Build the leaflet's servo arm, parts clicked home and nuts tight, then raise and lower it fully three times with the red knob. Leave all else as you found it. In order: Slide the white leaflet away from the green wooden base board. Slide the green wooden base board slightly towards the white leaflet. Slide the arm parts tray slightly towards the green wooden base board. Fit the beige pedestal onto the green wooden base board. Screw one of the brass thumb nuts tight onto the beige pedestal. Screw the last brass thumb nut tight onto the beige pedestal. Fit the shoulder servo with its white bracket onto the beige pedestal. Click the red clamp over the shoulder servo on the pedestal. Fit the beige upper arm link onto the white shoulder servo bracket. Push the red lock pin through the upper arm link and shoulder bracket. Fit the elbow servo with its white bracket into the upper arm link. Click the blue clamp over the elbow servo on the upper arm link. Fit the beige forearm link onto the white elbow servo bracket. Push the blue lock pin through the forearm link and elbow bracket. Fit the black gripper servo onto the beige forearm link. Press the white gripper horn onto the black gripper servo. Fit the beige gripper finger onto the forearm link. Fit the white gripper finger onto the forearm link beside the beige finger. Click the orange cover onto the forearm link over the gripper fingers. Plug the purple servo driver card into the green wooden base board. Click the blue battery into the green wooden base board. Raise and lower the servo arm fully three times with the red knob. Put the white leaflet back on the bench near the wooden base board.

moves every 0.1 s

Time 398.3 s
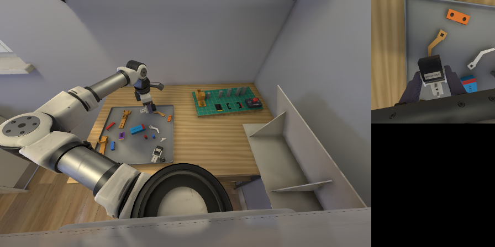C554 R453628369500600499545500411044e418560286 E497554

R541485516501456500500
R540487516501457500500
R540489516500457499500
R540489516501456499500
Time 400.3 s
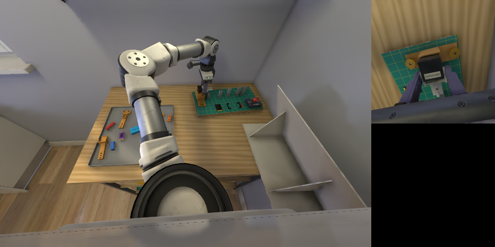C554 R526620398500600500487500599044e467549331 E497554

R501504501
R501500500500500500500
hold
hold
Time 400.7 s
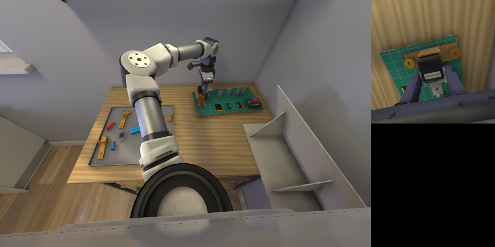C554 R527620398500600500486500599044e468549331 E497554

R500501500499499500500
R500502499
R500503499
R500503500
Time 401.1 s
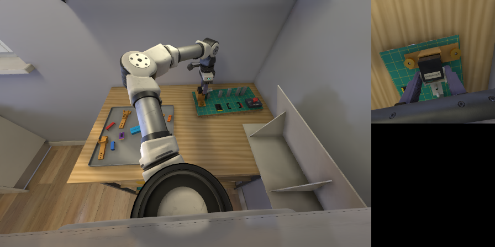C554 R527621398500600499485501599044e468550332 E497554

R500503500
R500504500
R500505500500499500500
R500506500
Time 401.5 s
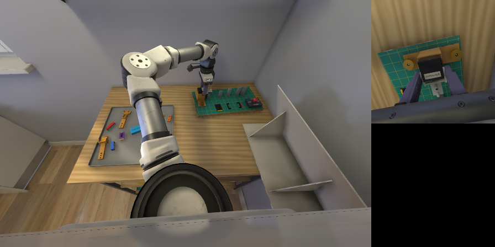C554 R527623398500600499485501599044e468550332 E497554

R500507500
R500507500
R500507500
R500506500
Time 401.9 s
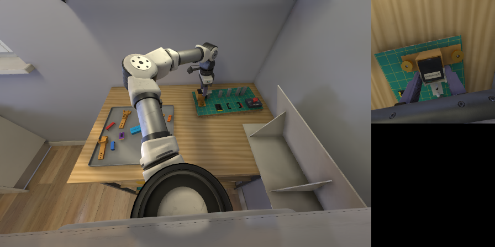C554 R527626398501600499485501599044e468552332 E497554

R500504499
hold
hold
R500507500
R500511500
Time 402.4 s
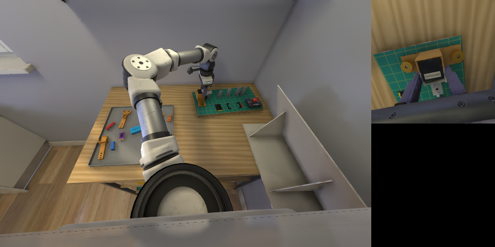C554 R527626398500600499485501599044e468552332 E497554

R500514500
R500516500
hold
R500515500
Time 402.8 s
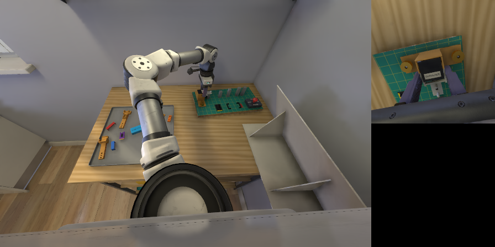C554 R527627399500600500485500599044e468553333 E497554

R500509500
R500503500
R500500500
R500498500
